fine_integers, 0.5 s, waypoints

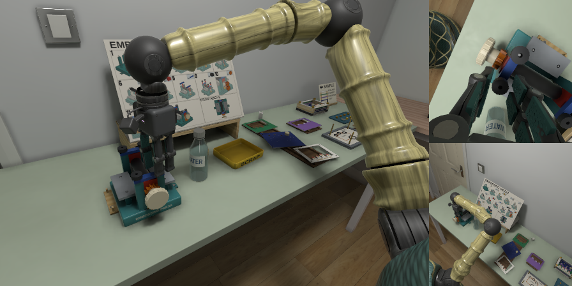R 646 -174 152, 0 0 -100, 91 -42 0, 32. Base. Camera 395 201 458, 25 -83 -49, -95 -31 5
64626,-17355,15213,-26445,-16935,16,3220,0,0,0

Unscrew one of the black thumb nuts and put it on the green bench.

64637,-17307,15288,-31405,-595,40,3222,33,0,-2
